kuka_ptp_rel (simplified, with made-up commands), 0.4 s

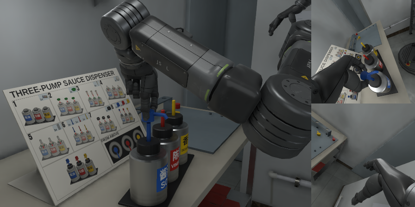R joints -55 145 54 47 138 -65 -31, 628 -315 370, 0 0 -100, 83 56 0, 96, tips 15 -12 123, 21 106 124, 4 106 125, -13 107 122, -28 104 102. L joints 113 134 -83 102 113 -98 -55, 112 579 223, -2 -2 -100, -86 51 0, 22, tips 15 -27 124, 24 -64 126, 6 -64 125, -10 -42 56, -22 -42 51. Torso joints 329. Base. Camera -482 796 421, 89 -36 -27, -37 -93 0

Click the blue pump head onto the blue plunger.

L: PTP_REL {A1 0.28, A2 0.72, A3 -1.53, A4 -0.17, A5 -0.22, A6 0.55, A7 -0.98}
L: GRIP(7.2)
